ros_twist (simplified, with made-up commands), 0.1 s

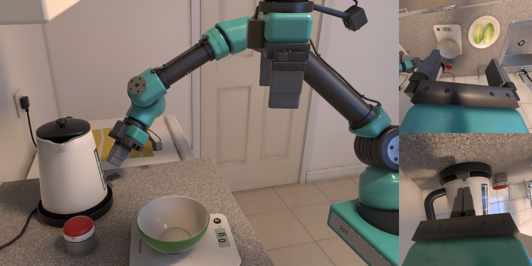R 756 -386 996, 60 36 -71, -50 86 1, 0. L 529 32 1294, 0 0 -100, 35 94 0, 94. Camera 777 446 1432, -27 -87 -41, -95 30 0

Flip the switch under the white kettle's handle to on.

right_twist: {linear: {x: 0.010, y: 0.006, z: -0.072}, angular: {x: 0.00, y: 0.00, z: 0.00}}
right_gripper: {position: 0.005}
left_twist: {linear: {x: 0.000, y: -0.001, z: 0.000}, angular: {x: 0.00, y: 0.00, z: 0.00}}
left_gripper: {position: 0.094}
